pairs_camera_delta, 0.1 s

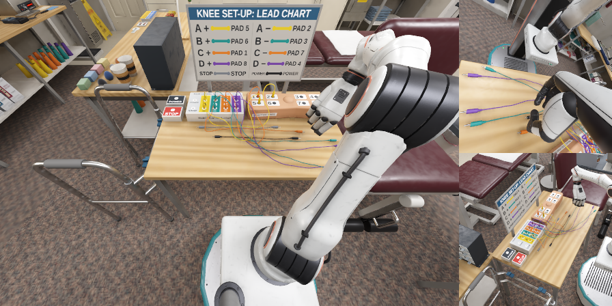R 379 -111 698, -1 35 94, -59 75 -29, 3, tips 24 49 155, 26 84 156, 9 62 105, -14 57 94, -30 55 84. Base. Head 0 54. Camera 625, 0 -58 -81

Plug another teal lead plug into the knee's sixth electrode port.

position x=+18 y=+28 z=-14 rotation rx=-6.5 ry=+2.8 rz=-6.9 grip=-1 thumb thumb_x=+0 thumb_y=+0 thumb_z=+0 index index_x=+0 index_y=+0 index_z=+0 middle middle_x=+0 middle_y=+0 middle_z=+0 ring ring_x=+0 ring_y=+1 ring_z=-1 little little_x=+0 little_y=+0 little_z=+0
